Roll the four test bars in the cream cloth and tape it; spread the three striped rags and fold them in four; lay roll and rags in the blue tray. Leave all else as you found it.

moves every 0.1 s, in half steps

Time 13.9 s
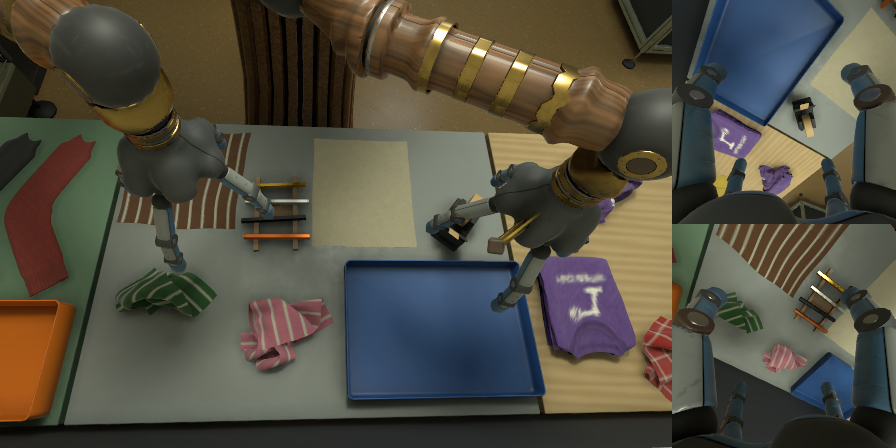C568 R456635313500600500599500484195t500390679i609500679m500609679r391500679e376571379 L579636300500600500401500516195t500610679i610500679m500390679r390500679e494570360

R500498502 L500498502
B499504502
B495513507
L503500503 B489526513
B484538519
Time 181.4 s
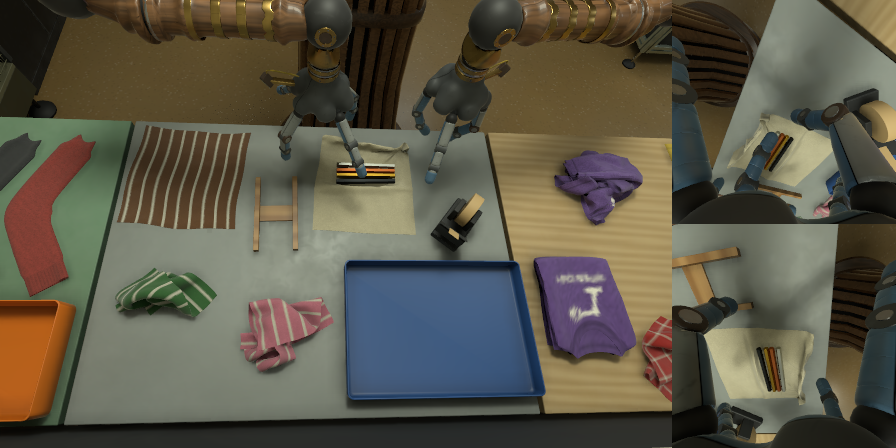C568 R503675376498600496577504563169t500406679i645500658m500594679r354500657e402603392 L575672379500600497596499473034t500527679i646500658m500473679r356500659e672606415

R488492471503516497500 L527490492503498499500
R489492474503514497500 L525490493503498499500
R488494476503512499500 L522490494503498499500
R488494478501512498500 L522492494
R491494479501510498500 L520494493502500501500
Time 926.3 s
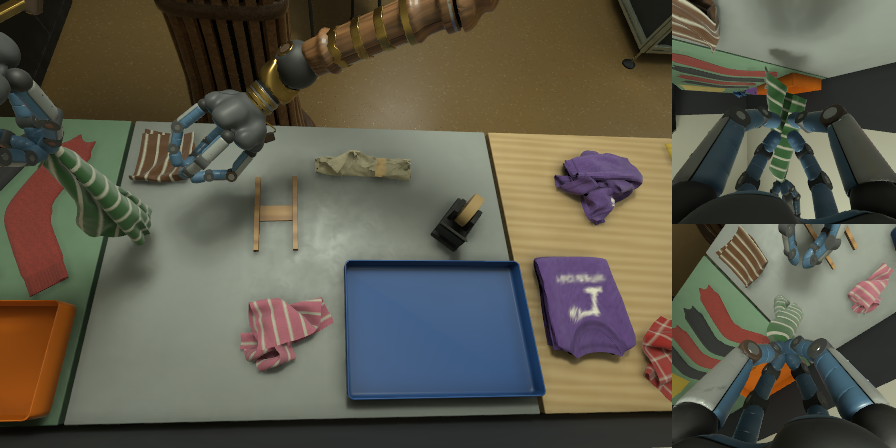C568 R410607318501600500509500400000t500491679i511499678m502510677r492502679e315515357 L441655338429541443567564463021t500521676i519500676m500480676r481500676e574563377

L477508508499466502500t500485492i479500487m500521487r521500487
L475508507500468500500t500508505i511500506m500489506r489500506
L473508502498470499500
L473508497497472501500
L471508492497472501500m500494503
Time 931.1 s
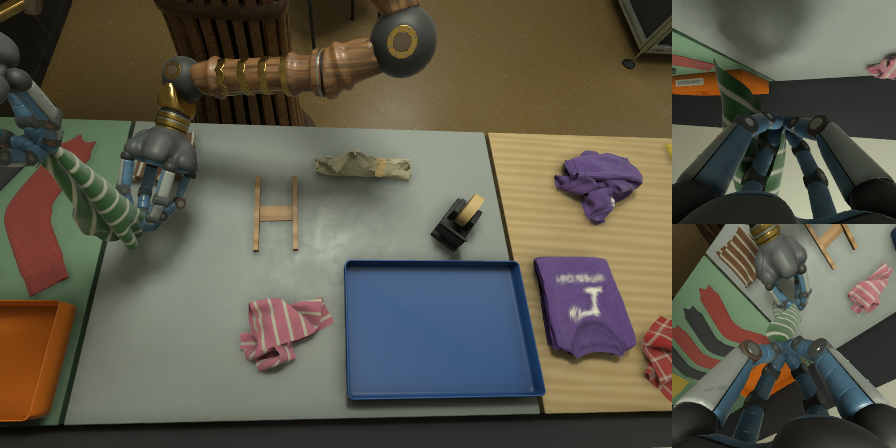C568 R410607317501600500509500400000t500491679i511499678m502510677r492502679e315515357 L422667315476537410575565507004t500511680i515499680m501488680r486501680e537608376

Lt500493499i493501499m499509501r507499499
Lt500492500i492501499m499510500r508499499
Lt500491499i490501500m499510497r510499500
Lt500493498i488501499r511499499
Lt500489494i485501493m499515493r513499492
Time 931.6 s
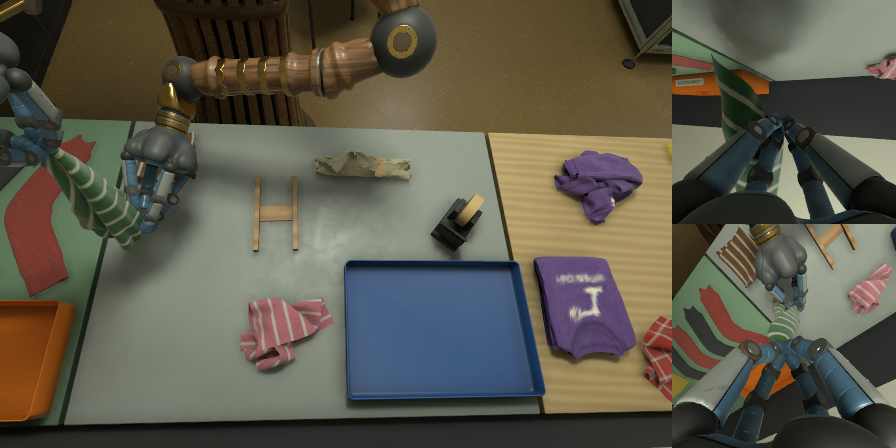C568 R410607317501600500509500400000t500491679i511499678m502510677r492502679e315515357 L422667315476537410575565507001t500509683i514499684m501488684r487501684e537608376

Lt500478489i472501482m499530484r528499482
Lt500469482i460501470m499543473r540499471
Lt500466479i456502466m499547467r543499467
Li457502467r543499468
Lm499546468
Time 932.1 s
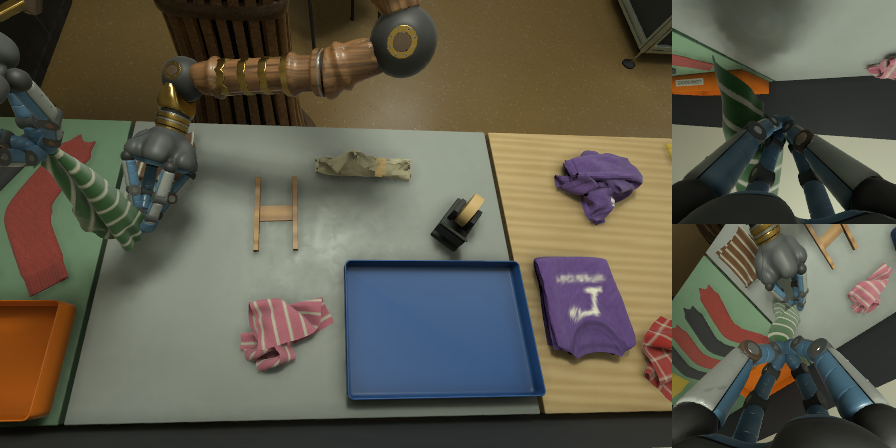C568 R410607317501600500509500400000t500491679i511499678m502510677r492502679e315515357 L422667315476537410575565507000t500508683i512498683m501490684r488501683e537608376

hold
hold
hold
hold
hold
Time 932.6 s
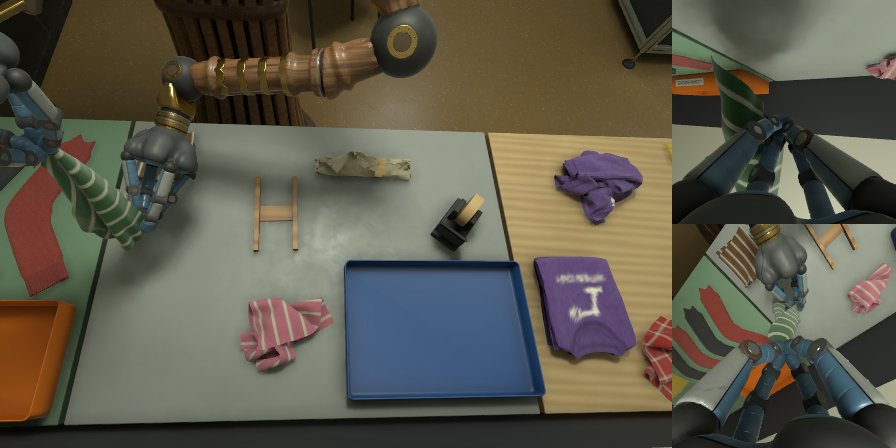C568 R410607317501600500509500400000t500491679i511499678m502510677r492502679e315515357 L422667315476537410575565507000t500508683i511498683m501490684r488501683e537608376

hold
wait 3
L507494503500506500500
R499498502 L513490505502514501500
R499500502 L521488507502520501500
R497500501 L525486508501524498500
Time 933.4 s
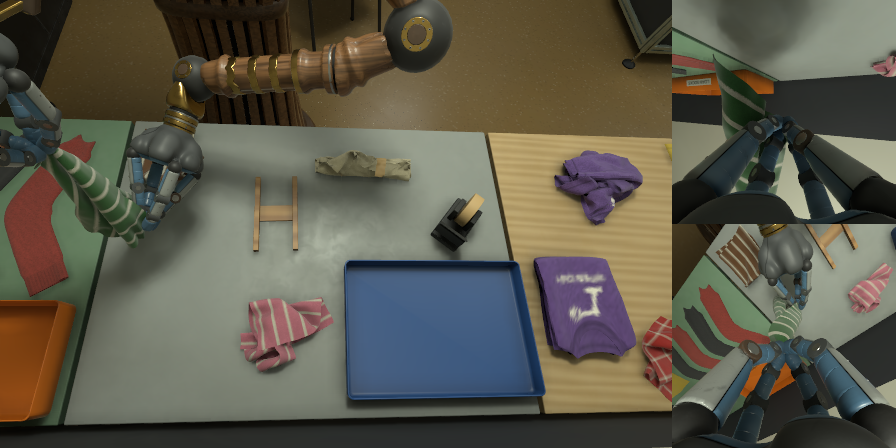C568 R410607317501600500509500400000t500491679i511499678m502510677r492502679e315515357 L424665316469538413576565501000t500508683i511499683m501490684r488501683e543603375

R497500501500498500500 L527482507501530498500
R496500500 L529480508503532499500
R496500500e503498499 L532480507503534499500
R494500500 L530478506503534499500
R494500500 L531476504503534499500
